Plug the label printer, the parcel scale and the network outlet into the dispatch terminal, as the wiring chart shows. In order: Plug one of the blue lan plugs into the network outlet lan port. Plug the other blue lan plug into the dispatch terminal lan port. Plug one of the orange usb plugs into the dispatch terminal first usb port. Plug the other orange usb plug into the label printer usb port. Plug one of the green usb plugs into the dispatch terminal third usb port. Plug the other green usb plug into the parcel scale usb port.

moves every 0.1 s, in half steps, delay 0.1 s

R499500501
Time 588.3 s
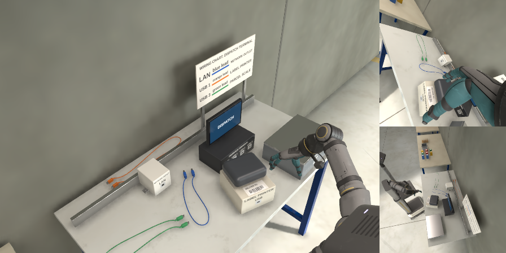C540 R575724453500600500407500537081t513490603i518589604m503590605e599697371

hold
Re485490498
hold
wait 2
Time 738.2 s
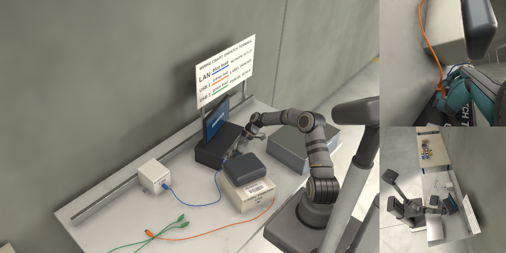C540 R542796544454588513463495407006t515525590i515551591m505538553e612717509

R497506503
R497502503
R497494503
R497496503
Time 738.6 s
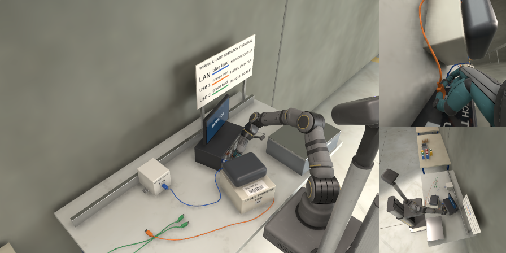C540 R542796544454588513464495407006t515525590i515551591m505538553e612717509

R496504504t501512494i503488493
R497502506t501514493i503486491
R498498507i502486492
R500496508500502500500t500509496i498490494
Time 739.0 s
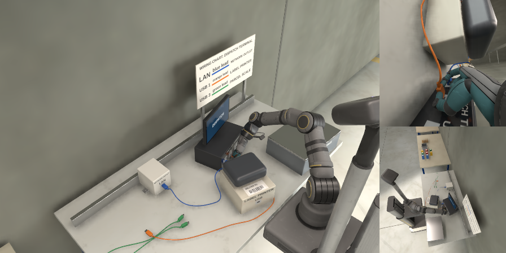C540 R541796545454588513464495407006t515526590i519550591m505538553e611718510

R497500508500506500500t501511495i502488493
R494502505500512500500t501514493i503486491
R492502500500520500500t501516491i502484489
R490498492500522500500t501519490i498483488
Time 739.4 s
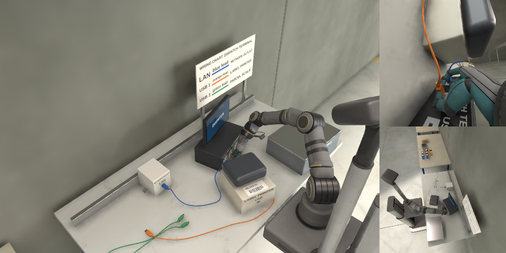C540 R541796546455588514461495408006t515525590i521550591m505538553e612718510

R489498494500522500500t502520488i502480485
R490498498500512500500t503522487
R493500501500502500500t502522487
hold
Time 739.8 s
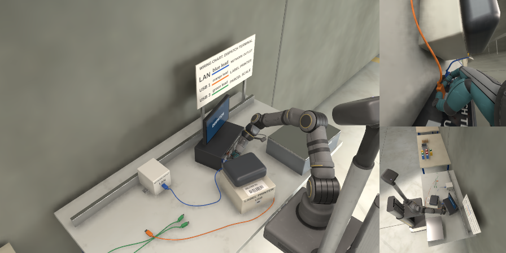C540 R541796545457588519452495413006t516525590i516550591m505538553e613715508

hold
hold
hold
R490500504500496500500
R488500505500494500500
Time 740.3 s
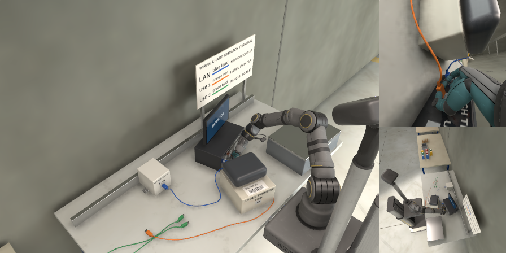C540 R541796545456588519453496412006t516525590i516550591m505538553e613715508

R487500507500490500500
R485500508500486500500
R484500509500484500500
R483502511500482500500
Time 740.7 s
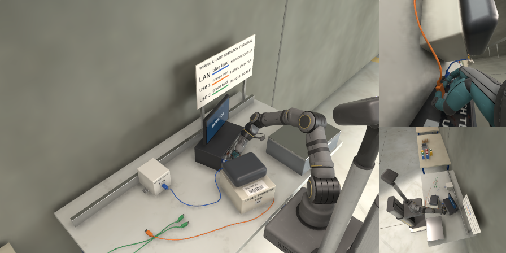C540 R541796545455588516459496409006t518526590i515551591m505538553e612717509

R481502512500482500500
R483502511500482500500
R484500509500486500500
R485500508500490500500
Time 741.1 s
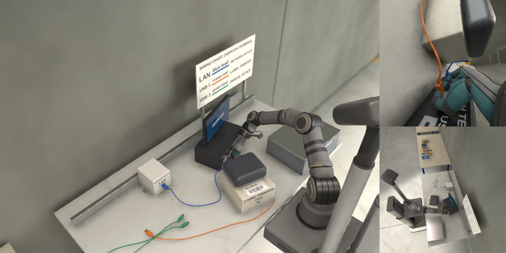C540 R539796546454588512466496406006t519526590i515550591m505538553e610719510

R486502505
R487502504499500501500
hold
R489500502
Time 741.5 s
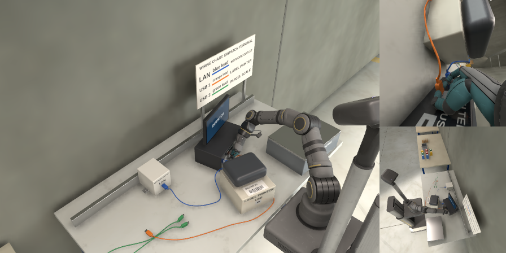C540 R539796546454588511469496405006t519525590i515550591m505538553e608721511

hold
hold
R492500500500514500500
R494500497500528500500
R496502496500536500500
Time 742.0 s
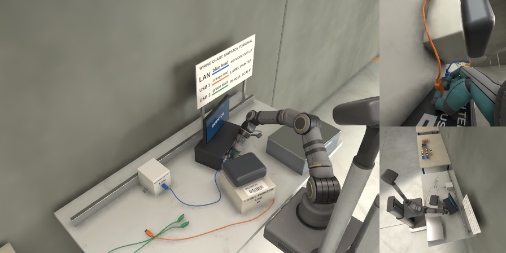C540 R539796546454588514464496407006t519525591i516550591m505538553e610719510

R497504494500534500500
R497504497499524499500
hold
Rt499522485
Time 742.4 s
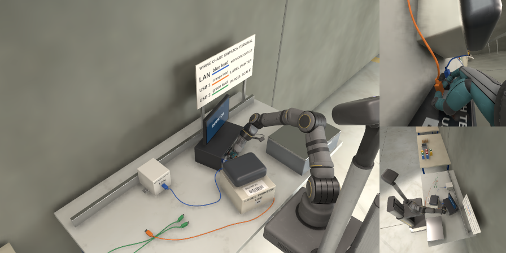C540 R539796546457588520450496413006t518525591i515550591m505538553e612715508

hold
R499502499499502501500
hold
hold
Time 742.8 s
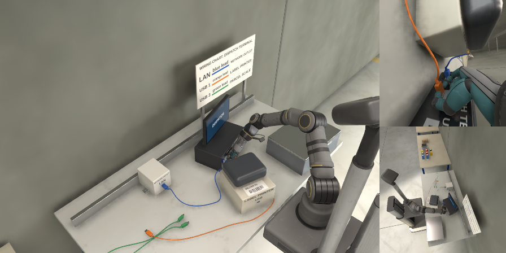C540 R539796546457588521449495414006t517525591i515550591m505538553e613715508

hold
R497502500500498500500
R494500503500496500500
R493500504500494500500
R490500504500494500500
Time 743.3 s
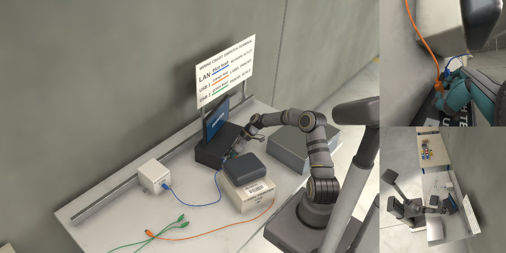C540 R539796546457588520450495413006t518526591i515550591m505538553e612716508

R487500507500494500500
R485500508500494500500
R484502509500494500500
R483502511500494500500
